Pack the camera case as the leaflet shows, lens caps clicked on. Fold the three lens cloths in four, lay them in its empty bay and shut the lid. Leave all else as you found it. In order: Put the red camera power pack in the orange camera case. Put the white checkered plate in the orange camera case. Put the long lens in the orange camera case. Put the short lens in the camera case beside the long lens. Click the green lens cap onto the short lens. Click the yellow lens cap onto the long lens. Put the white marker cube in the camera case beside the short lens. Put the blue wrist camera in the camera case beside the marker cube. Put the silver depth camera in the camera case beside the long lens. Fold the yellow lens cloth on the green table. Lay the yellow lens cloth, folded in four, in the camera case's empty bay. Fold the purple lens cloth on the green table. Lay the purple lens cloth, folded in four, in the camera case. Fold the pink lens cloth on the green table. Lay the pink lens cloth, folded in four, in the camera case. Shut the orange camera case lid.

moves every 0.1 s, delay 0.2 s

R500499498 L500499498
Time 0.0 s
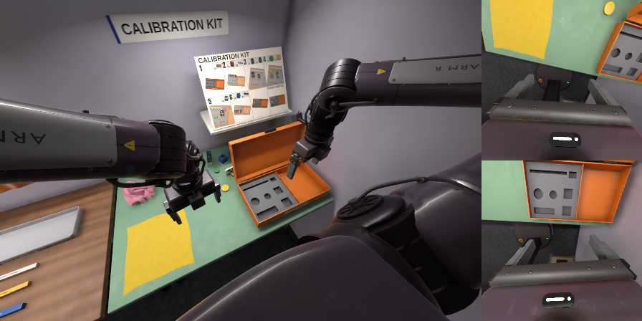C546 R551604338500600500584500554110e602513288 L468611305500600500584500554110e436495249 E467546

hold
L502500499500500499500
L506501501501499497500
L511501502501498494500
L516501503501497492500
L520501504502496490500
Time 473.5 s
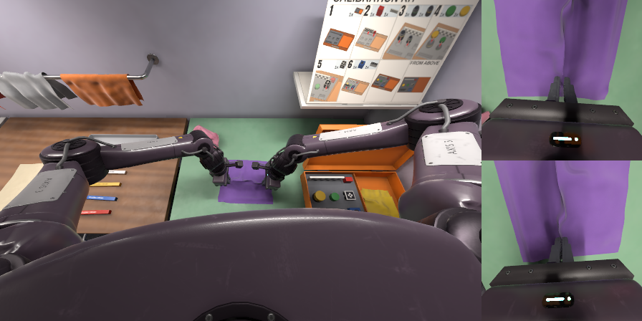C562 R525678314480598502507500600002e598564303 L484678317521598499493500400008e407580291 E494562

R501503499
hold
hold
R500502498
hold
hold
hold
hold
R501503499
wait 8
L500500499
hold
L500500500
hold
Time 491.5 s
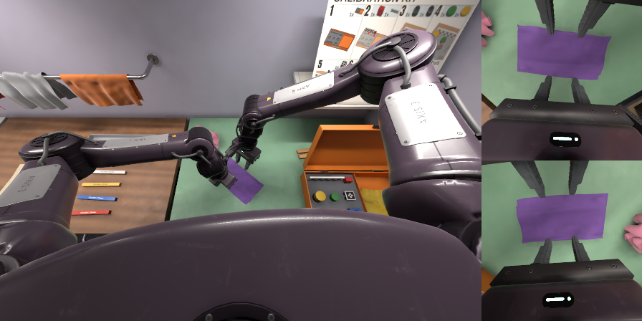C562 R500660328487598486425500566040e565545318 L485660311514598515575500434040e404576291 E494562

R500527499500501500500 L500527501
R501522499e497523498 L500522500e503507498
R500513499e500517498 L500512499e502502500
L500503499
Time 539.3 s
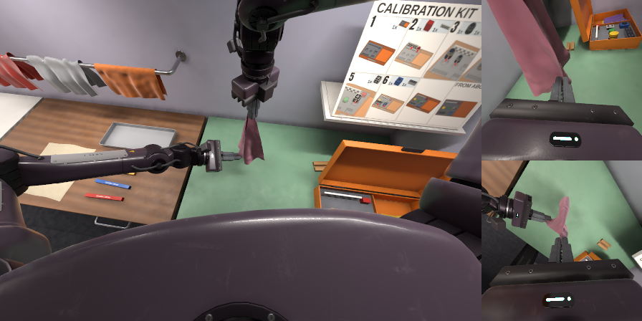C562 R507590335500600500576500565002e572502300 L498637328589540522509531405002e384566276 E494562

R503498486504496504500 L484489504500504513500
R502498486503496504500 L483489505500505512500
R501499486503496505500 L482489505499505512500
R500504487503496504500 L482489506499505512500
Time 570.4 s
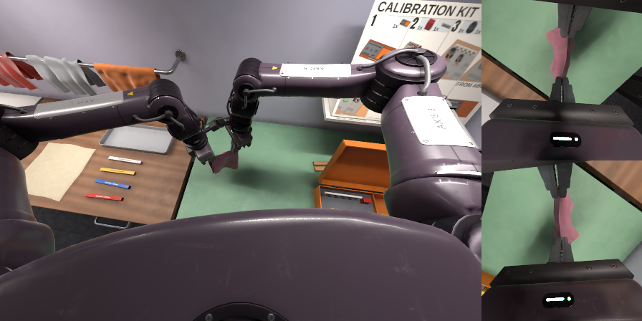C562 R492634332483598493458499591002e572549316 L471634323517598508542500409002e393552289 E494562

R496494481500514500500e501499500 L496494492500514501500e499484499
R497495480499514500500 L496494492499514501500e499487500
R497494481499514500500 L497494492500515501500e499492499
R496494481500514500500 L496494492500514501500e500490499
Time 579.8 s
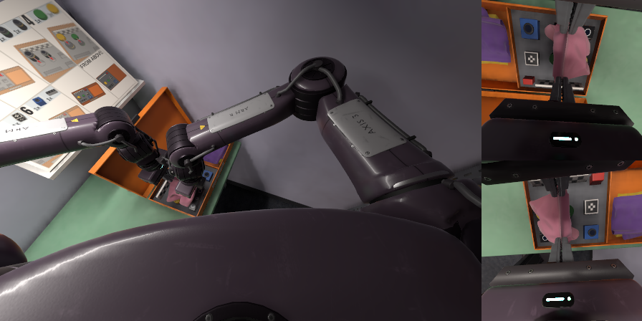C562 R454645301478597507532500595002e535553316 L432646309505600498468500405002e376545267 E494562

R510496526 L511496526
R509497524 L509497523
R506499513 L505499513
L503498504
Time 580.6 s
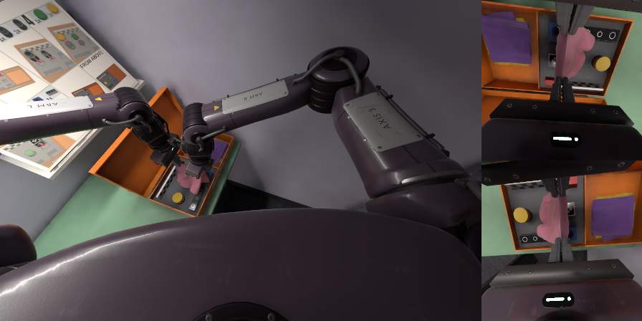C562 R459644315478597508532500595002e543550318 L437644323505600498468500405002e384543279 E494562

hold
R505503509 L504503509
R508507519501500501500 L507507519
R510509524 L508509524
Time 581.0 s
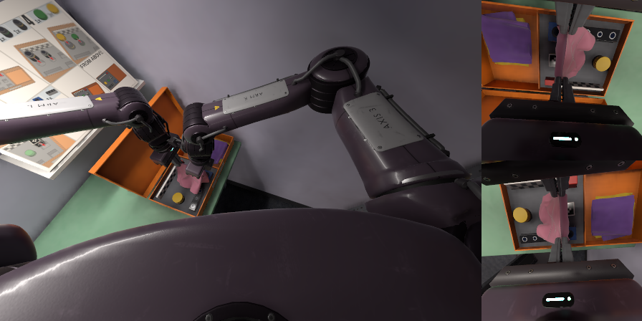C562 R459644316478597507532500595002e543550318 L437644323505600498468500405002e384543279 E494562

R510509525 L508509524
R508509524501500500500 L507510524502500500500
R506511524503500499500 L506511524504500499500
R505513524504500499500e495504499 L505512524504500499500
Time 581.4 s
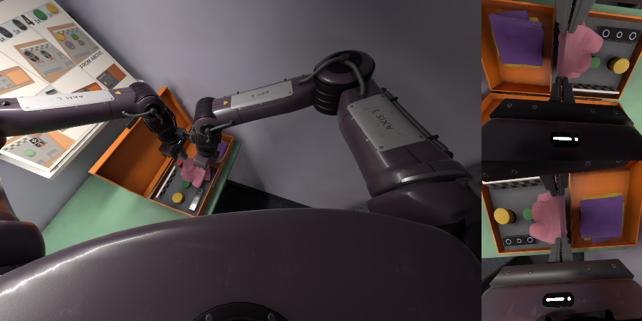C562 R462648326477597508532500595002e546551318 L440649334505600498468500405002e390545286 E494562

R505512523503500499500e496502499 L505512523504500499500
R505506515 L504507514
R502501505501500500500 L503501504
hold
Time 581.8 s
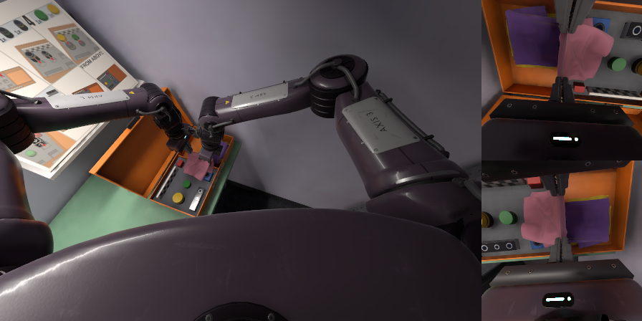C562 R465654337479597512532495595002e545553318 L442654344507600503468505405002e396549291 E494562

R501499497
hold
hold
hold
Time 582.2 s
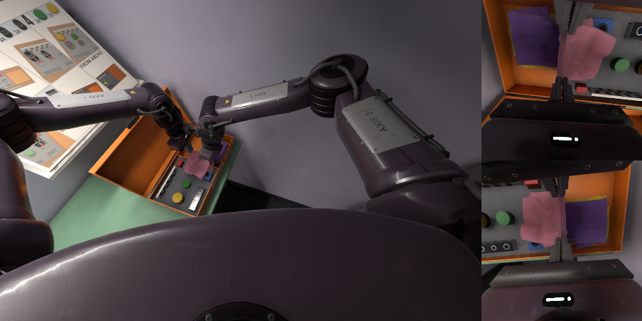C562 R464654337479597513532495595002e545553318 L443654345507600504468506406002e396549292 E494562

hold
R503503507501500500500 L502504506501500500500
R505507514503500499500 L504508514502500500500
R505510517503501499500 L505510518503500499500
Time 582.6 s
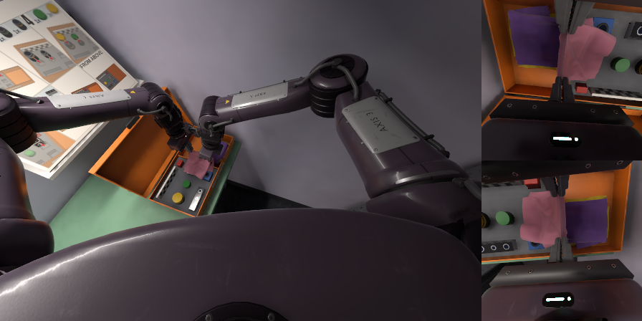C562 R464654338479597513532495595002e545553318 L443654345507600504468506406002e396549292 E494562

R505510517503501499500 L505510518503500499500
R505509517503500499500 L504509517503500499500
R505509517503500499500 L505509517503500500500
R507510518504500499500 L506509518504500499500e516507510
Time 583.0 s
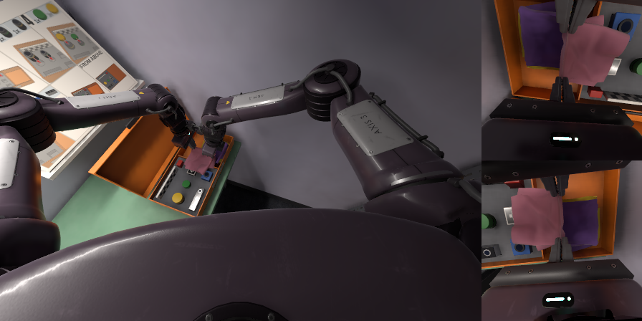C562 R466658345481597517532490594002e544555317 L444659353508599507468509406002e401552294 E494562

R508510519504500499500 L507511519504500499500
R509511520504500499500 L508511520504500499500
R508511520504500499500e491507498 L508511520504500499500
R507509517504500499500e491506498 L507509517505500499500
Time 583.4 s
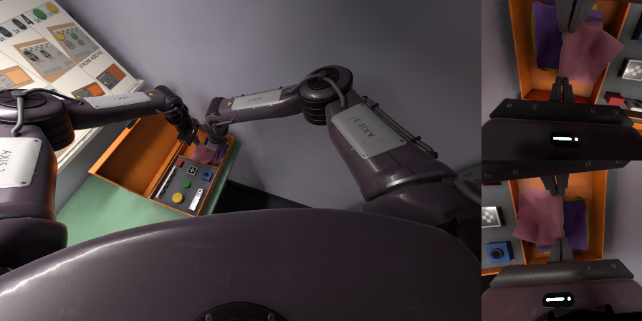C562 R469663354482596522532485594002e542558317 L447664362509599512468514406002e406555298 E494562

R506507514504500499500e493507498 L506507513505500499500
R506506512504500499500e493507498 L505506512504500499500
R505506511504500499500 L505506511504500499500
R504503507 L503502507
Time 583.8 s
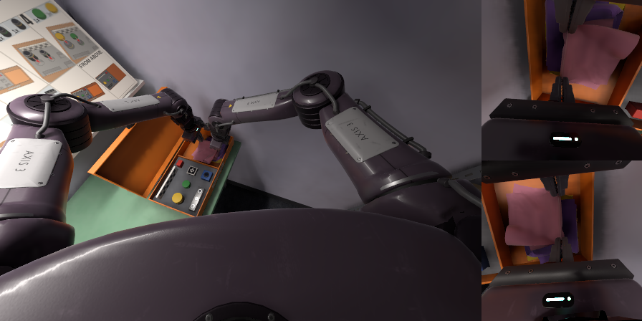C562 R471667362484595527532479593002e540560316 L449668369511598518468521407002e411559299 E494562

L501500501
hold
hold
hold
hold
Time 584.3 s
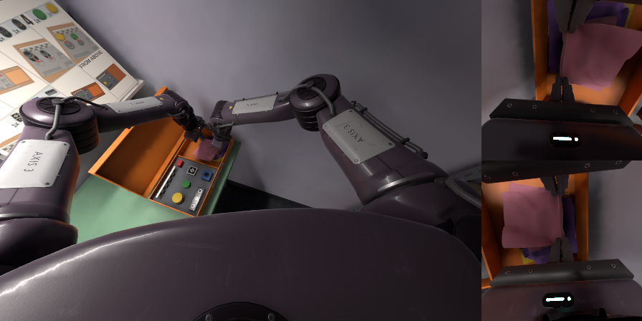C562 R472669364485594529531476592002e539561315 L450670372512597521469523408002e413561300 E494562

R502500500501500499500 L501500500501500500500
R502501501503500499500 L502502501503500499500
R502501502504500499500 L502503502504500499500
R502501502504500499500 L502503503504500499500
R502501503504500499500 L502503504504500498500
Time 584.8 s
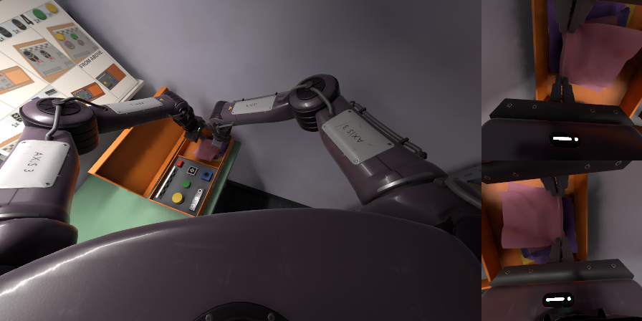C562 R472669365486594531531475592002e538561315 L450670372513597522469525408002e413562300 E494562

R503502503505500498500 L503503503504500498500
R503502503504500498500 L503503503504500499500
R502501503504501499500 L502503503505500499500
R502500502504501499500 L502502502504500499500
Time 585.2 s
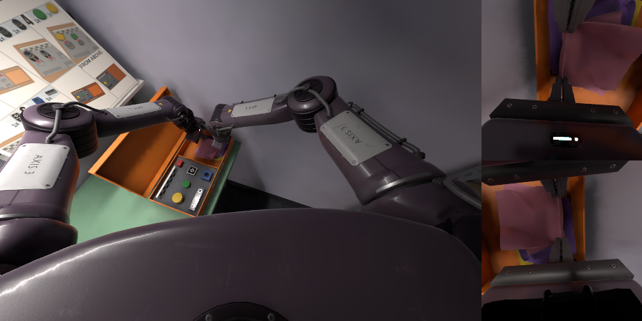C562 R473670367487592537530468590002e538562315 L451672374515595528469531410002e412564299 E494562

R502500500 L501501500
hold
hold
hold
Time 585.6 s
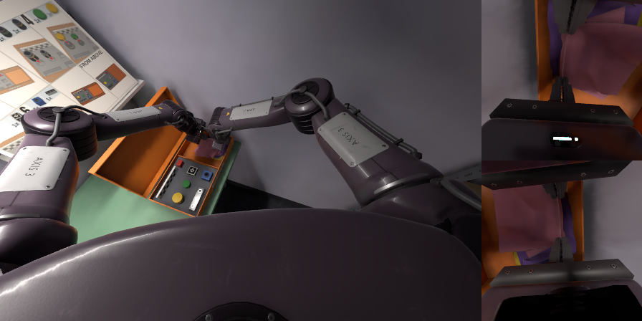C562 R473671368489590541531463588002e537563315 L452673376517593532470536412002e411565298 E494562

hold
R502499500500499500512 L500499499501500500512
R502498500 L500498499
hold
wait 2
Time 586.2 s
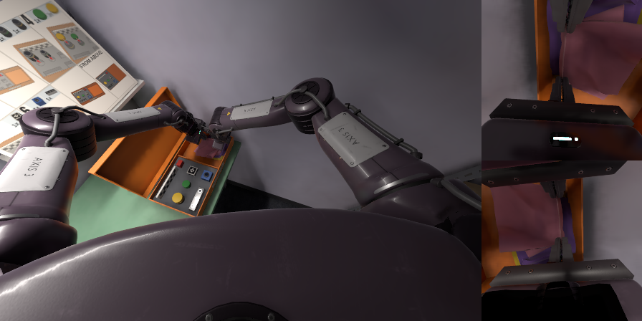C562 R474671368489590541530464588002e537563315 L452673376517593533470537412002e410565298 E494562

hold
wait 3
L502499499
hold
hold
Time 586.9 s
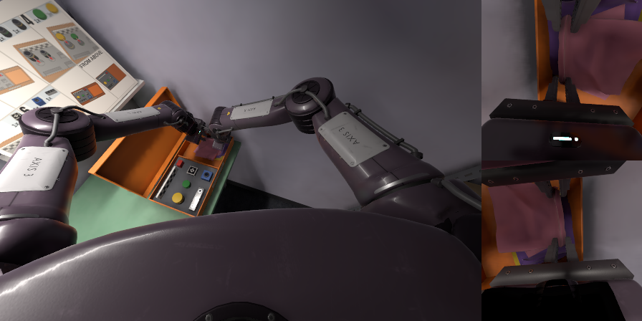C562 R474671368489591541530464588014e537563315 L451673376517593533470537412014e410565298 E494562

hold
R501491499501500500503 L501490498501500500503
R502483499 L502480498
R502479499 L502476499
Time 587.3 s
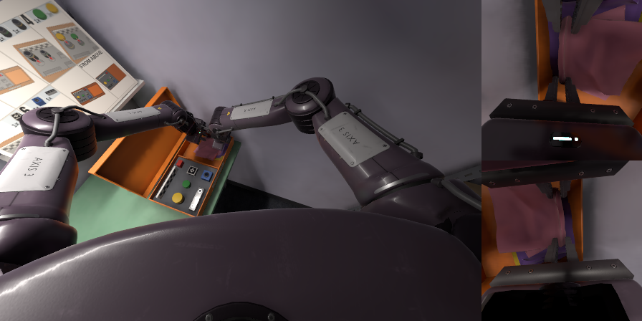C562 R474670368489590541530463588014e537563315 L452673375517593533470537412014e410565298 E494562

R502479498500500501510 L502477498500500500510
R502481496499500501500 L502479496498500501500
R502482493497500501500 L501481493496500502500
R502483491496500501500 L502481492496500501500
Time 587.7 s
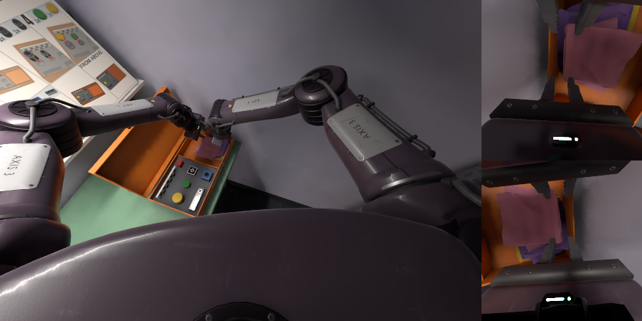C562 R474662368488590542530463588024e540558316 L452663375517593534470537412024e406560297 E494562

R502483492496500502500 L501481491496500501500
R502483491496500502500 L501481491496500502500e504487504
R502483490495500501506 L502481491495500502506
R501482488494500501500 L502480488494500502500
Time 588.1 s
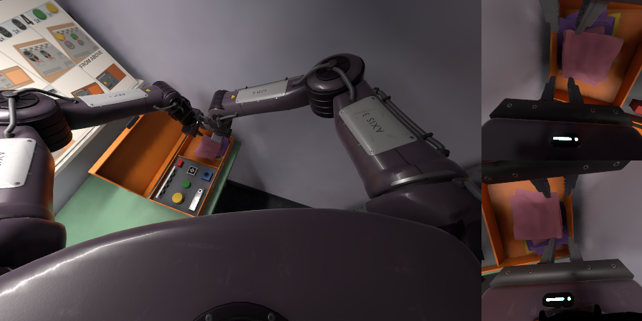C562 R474655365486592537531469590024e545553317 L452655372515595528469531410024e405555297 E494562

R500479485493500503500 L501480484493500502500
R501479483493500503500 L500479483493500503500
R501478483493500502500 L500478483493500503500
R500479483492500502500 L501478483492500502500
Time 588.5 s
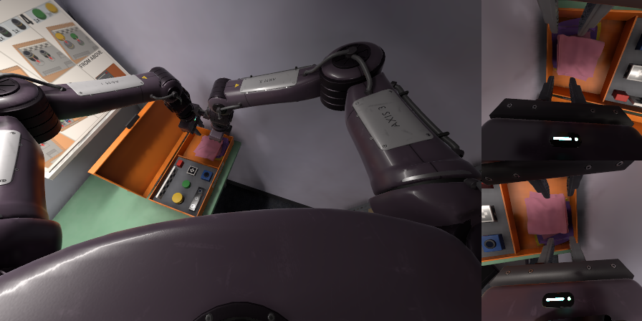C562 R474646359484595528532478592030e549548318 L452647366512597519469522408030e405549297 E494562

R501480485493500502500e505491500 L500480484492500502500
R501488490496500502500e503494500 L500488490
L501496496499500501500
hold
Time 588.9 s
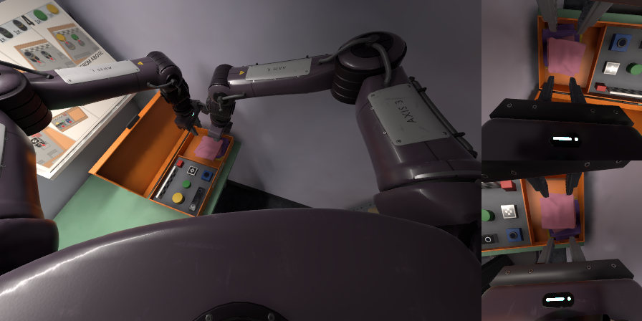C562 R474639353481596518532488594030e553545318 L452639360508599509468511406030e405544297 E494562

hold
hold
hold
R518492490498501500510 L496485494498500501530
R535484481495502499500 L491471489496500502500
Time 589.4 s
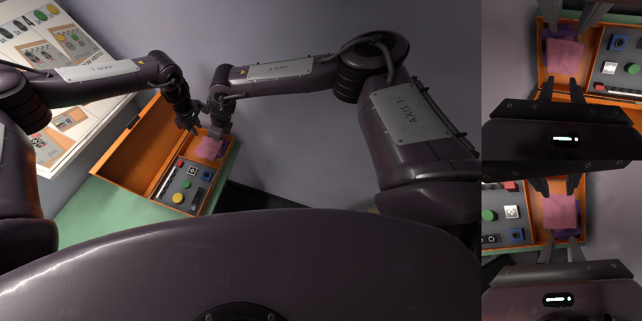C562 R474639352480596518532489594030e554544318 L452639360508599508468510406030e406543297 E494562

R543481477495502499500 L490465486496500502500
R542482476495502500500e539489492 L490466485496500502500e498481495
R541483477494502500500e538489489 L489467487496500503500e501475495
R542484478494502499500e538492487 L487467488496500503529e503471494
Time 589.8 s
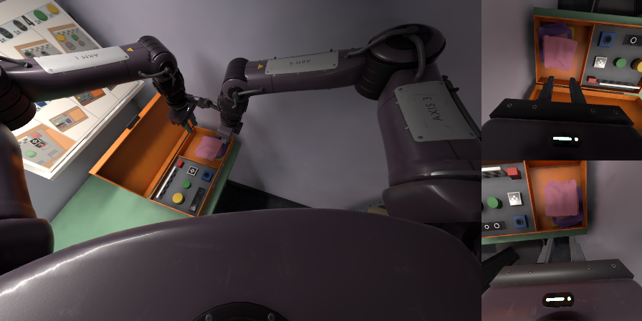C562 R486633346481597513534494594037e566541317 L449629356506600504468506406037e403538295 E494562

R543490479496504499500e539496485 L481469488e499472490
R545498479498506499500e539500482 L475471488499500502500e493474485
R546501478499507498500e538501480 L471472488500500502500e490480484
R546501479500507498500e538502477 L470472489501500502500e489484483
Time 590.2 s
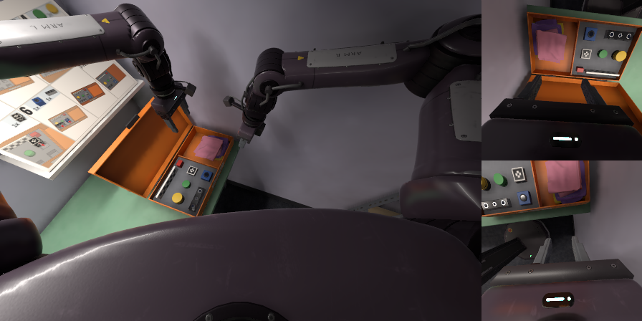C562 R504627337482598507538500592040e584537311 L442614351503600499468500405080e401525291 E494562

R546502480499506499500e537504474 L471473489501500502500e493481483
R546502480499506499500e536504471 L470474490500500503500e494482483
R546502479499508498500 L464486494e492492487
R547502479499509498500 L456500498500500501500e490501490
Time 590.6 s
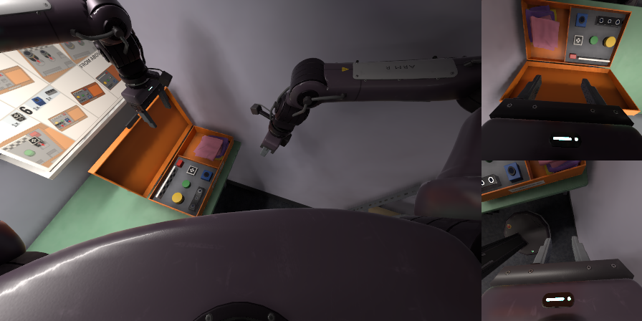C562 R524627328484598508547500588040e602538300 L429602347500600500468500405080e396516282 E494562

R546502479499509499500 L452506501500501501500
R543502480499508499500 L455506501
R527501487499505499500 L473504500
R509500495500502499500 L491501499
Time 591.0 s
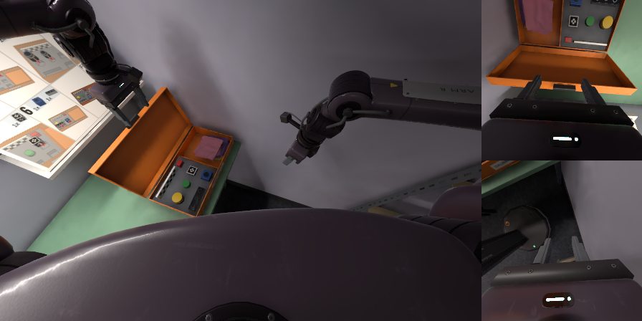C562 R544628320487599509558500581040e617541283 L411600346498600500467500406080e391515276 E494562

hold
hold
hold
hold
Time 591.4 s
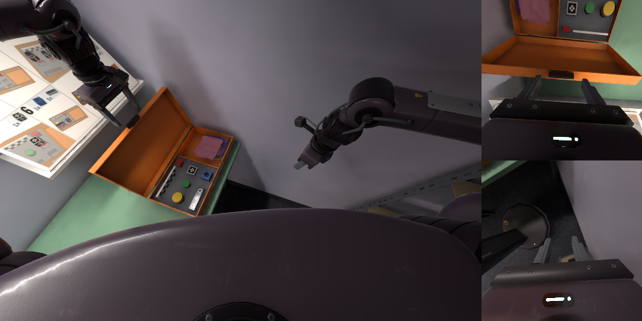C562 R551629317488599509562500578040e622543276 L404601347497600500467499406080e389516275 E494562

hold
hold
hold
hold
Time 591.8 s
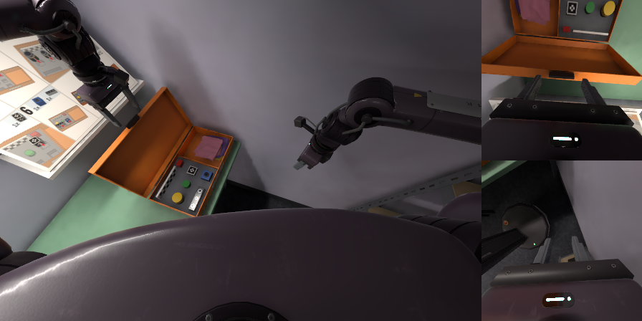C562 R551629317489599509562500578040e622543276 L404601347497600500467499406080e389516275 E494562

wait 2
L500504499501500500492
L500509499
L499512498
L500512498
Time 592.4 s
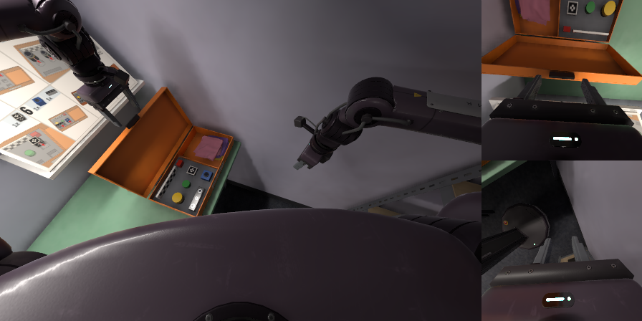C562 R551629317489599509562500578040e621543276 L404602347497600501467500406080e389516275 E494562

L500512499500500500492
R500500499 L500511499
L500507499
hold
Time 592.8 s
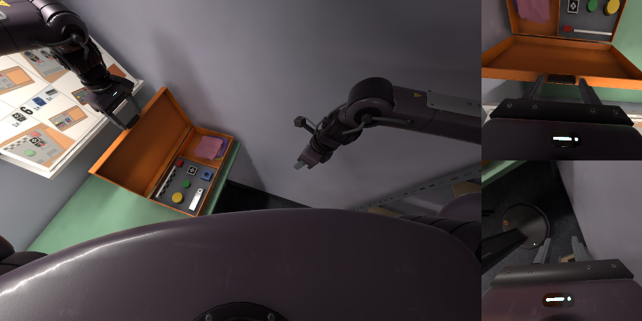C562 R551629317489599509562500578040e622543276 L404608347497600501467500406070e388519276 E494562

hold
L500499498500500500497
hold
L500500499500500500497
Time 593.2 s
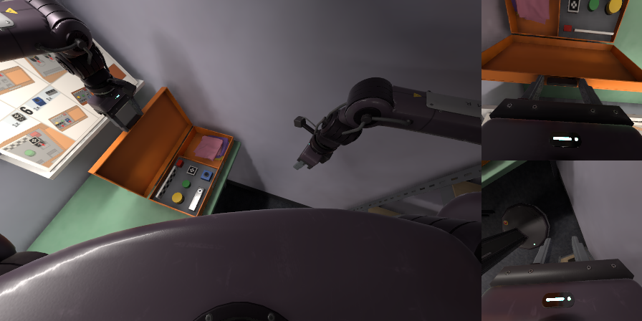C562 R551629317489599509562500578040e622543276 L404610347497600501467500406070e388520276 E494562

hold
L500499499501500500497
hold
L500499498500500500497
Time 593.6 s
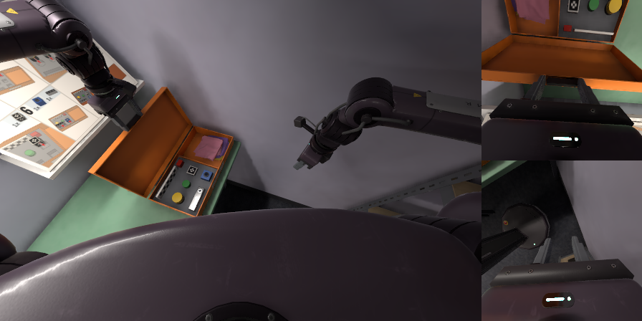C562 R551629317489599509562500578040e622543276 L404610347497600501467500406064e388520276 E494562

hold
L500499499500500500497
hold
hold
hold
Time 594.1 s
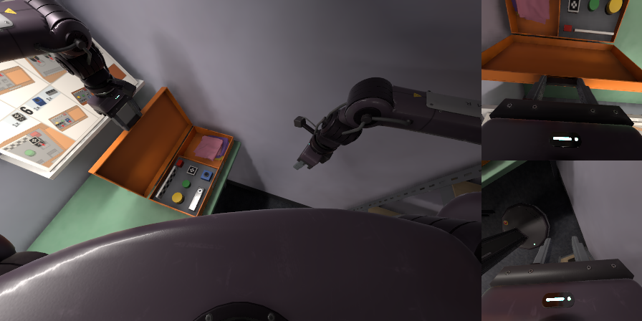C562 R551629317489599509562500578040e622543276 L404610347497600501467500406060e388520276 E494562

L504498497500500501500
L508497496
L513496494500500502500
L517495493500500502500
L521495491501500502500
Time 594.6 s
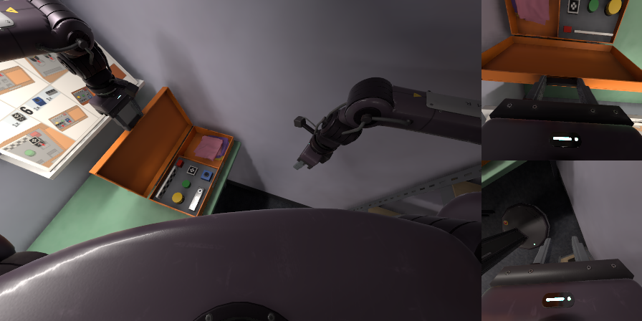C562 R551629317489599509562500578040e622543276 L406609346496600502467500406060e388519276 E494562

L523496491501500503500e507494504
L524497490500500503500e509493506
L524498490501500502500e509495507
L524499490501500502500
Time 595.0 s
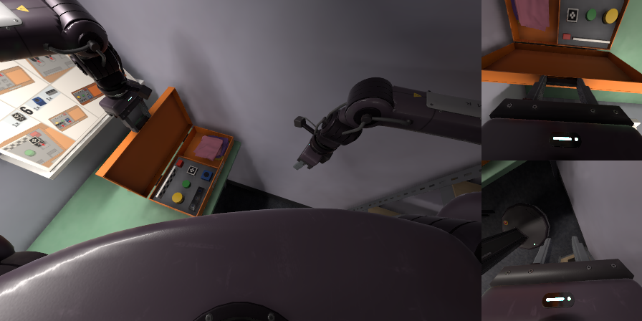C562 R551629317489599509562500578040e622543276 L415607343491600503467500406060e389517276 E494562

L524500490500500503500
L523502491501500503500
L523503491501501503500
L523504491500501502500
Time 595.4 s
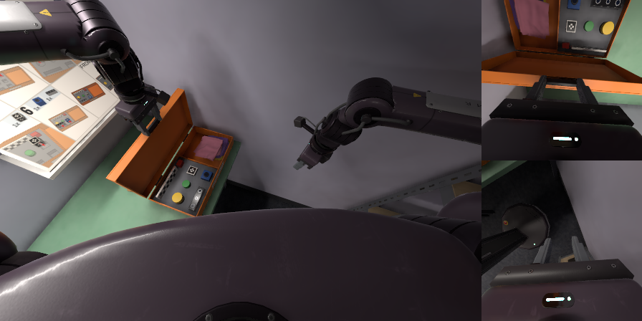C562 R551629317489599509562500578040e621543276 L425607339487599505467500406060e393515279 E494562

L521504491500500502500
L517504493501500502500
L513503494
L507502496
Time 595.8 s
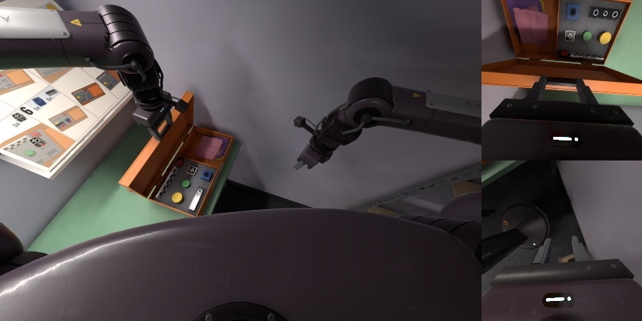C562 R551629317489599509562500578040e621543276 L435609336483598506467500406060e397515283 E494562

L502500498500500500500
hold
L499499499
hold
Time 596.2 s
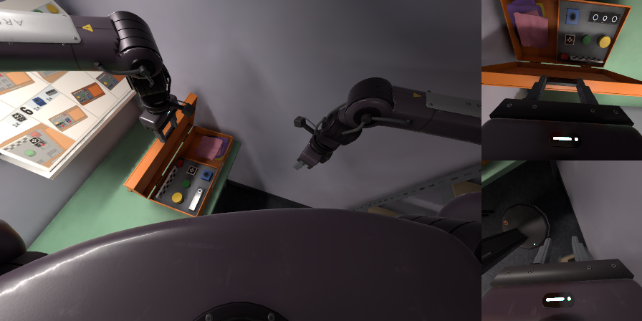C562 R551629317488599509562500578040e621543276 L438610335482598506467500406060e399515284 E494562

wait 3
L504501497500500501500
L510503495500500502500
L515506493501500502500
L518508492501500502500
L521510492501500503500e521499514
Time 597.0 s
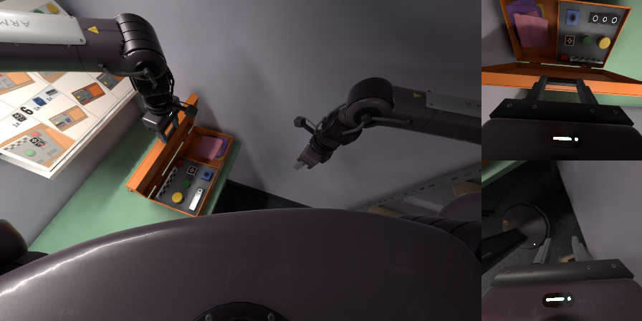C562 R551629317489599509562500578040e621543276 L440611334481598507467500406060e401515286 E494562

L522512491501500503500e527496514
L521514491501500503500e529495513
L521514491501501503500e527500513
L519515492500501503500e525507514
